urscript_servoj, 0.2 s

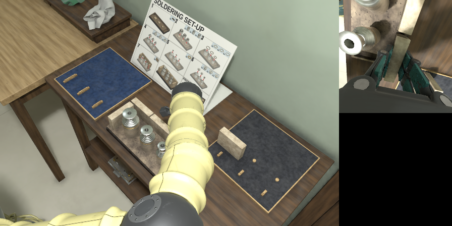R joints 146 48 21 110 -62 -62 -46, 677 -392 83, 0 0 -100, 98 -18 0, 24. Torso joints 506. Camera 199 -687 977, 49 36 -79, 60 -80 0
servoj([2.5404, 0.8432, 0.3702, 1.9232, -1.0856, -1.0769, -0.8081])
rq_move(201)
set_torso([0.506])

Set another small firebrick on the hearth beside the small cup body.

servoj([2.5333, 0.8411, 0.3688, 1.9225, -1.0889, -1.0682, -0.8065])
rq_move(226)
